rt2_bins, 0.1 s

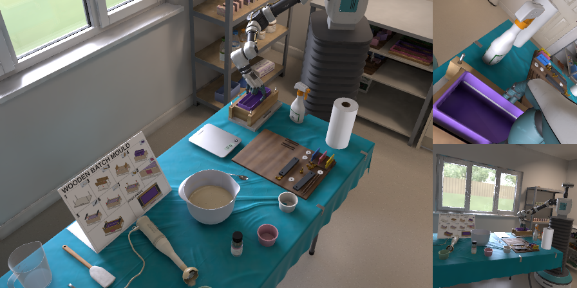R 386 -454 108, 0 -3 -100, 51 86 -3, 75, tips 15 3 125, 24 93 126, 6 94 125, -10 43 56, -22 42 51. Base. Camera 2247 -484 1434, -74 -7 -67, -9 100 0

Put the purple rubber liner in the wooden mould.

0 128 128 127 128 128 128 94 128 128 128 128 128 128 128 128 128 128 128 128 128 128 128 128 128 128
